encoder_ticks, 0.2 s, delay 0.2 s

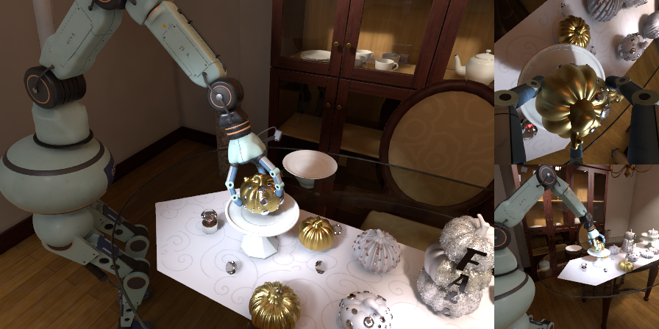R joints 37 34 95 -11 21 89, 470 -417 176, 25 -37 -90, -46 -86 22, 102, tips 0 -60 147, 50 27 147, -52 29 147. Torso joints 273. Camera 265 -1054 679, 22 82 -54, 97 -26 0
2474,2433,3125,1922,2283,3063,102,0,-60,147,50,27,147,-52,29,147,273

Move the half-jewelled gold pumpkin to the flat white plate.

2391,2427,3094,1876,2324,3137,87,0,-33,145,13,7,138,-13,8,139,273
